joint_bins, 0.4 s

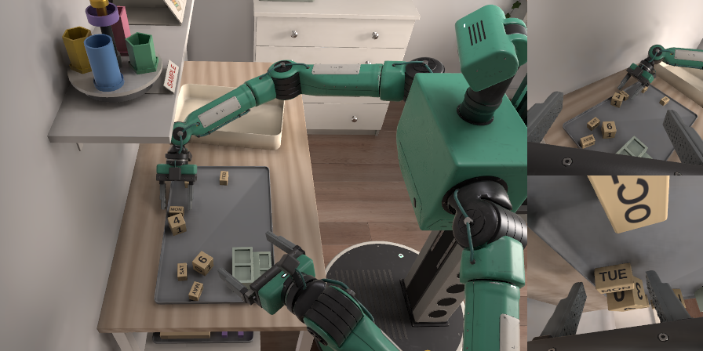R joints 78 20 -89 52 -54 60 108, 773 -49 32, 2 70 -71, -100 3 0, 66. L joints 31 68 -6 119 -77 51 -16, 570 309 335, 62 -72 -30, -76 -66 1, 110. Torso joints 567. Base. Camera 583 751 1060, -5 -66 -75, -100 4 4

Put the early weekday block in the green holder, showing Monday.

128 128 128 128 128 127 129 60 128 128 128 128 128 128 128 162 128 128 128 128
